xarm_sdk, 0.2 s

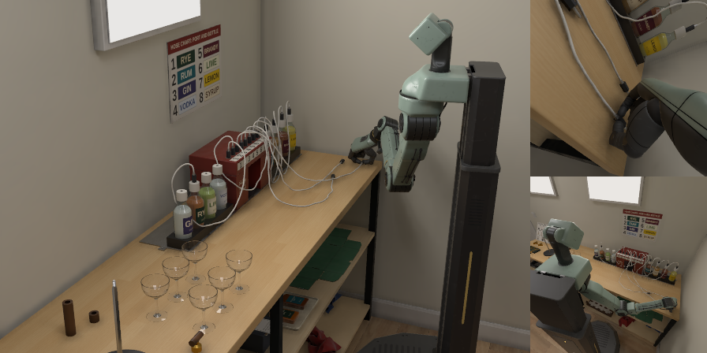R 289 -691 1, -10 -43 -90, 98 -22 0, 2, tips 22 40 128, 24 70 129, 8 52 82, -13 48 73. Base. Camera 155 2368 1125, 17 -91 -37, -98 -19 0
arm.set_servo_cartesian([289.4, -691.0, 1.3, -179.8, 26.3, 77.3])
arm.set_gripper_position(13)
arm.move_thumb(22.3, 40.2, 127.7)
arm.move_index(24.3, 70.3, 129.5)
arm.move_middle(8.2, 52.0, 82.2)
arm.move_ring(-13.2, 48.4, 73.2)
base.move(0.0, 0.0, 0.0)

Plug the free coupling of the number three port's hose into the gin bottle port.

arm.set_servo_cartesian([289.3, -690.1, 1.0, -180.3, 26.0, 77.0])
arm.set_gripper_position(3)
arm.move_thumb(23.3, 51.3, 123.7)
arm.move_index(25.5, 61.1, 125.6)
arm.move_middle(8.2, 52.0, 78.2)
arm.move_ring(-13.2, 49.4, 70.8)
base.move(0.1, 0.0, 0.0)
